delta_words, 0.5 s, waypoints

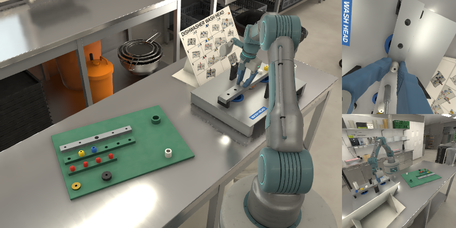R 322 915 1321, -9 99 9, -69 -12 71, 20. Base. Camera 1041, 0 64 77, 100 -1 0

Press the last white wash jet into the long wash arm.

R left 1 up 3 away 1 tipaway 0 close 20 B500500500
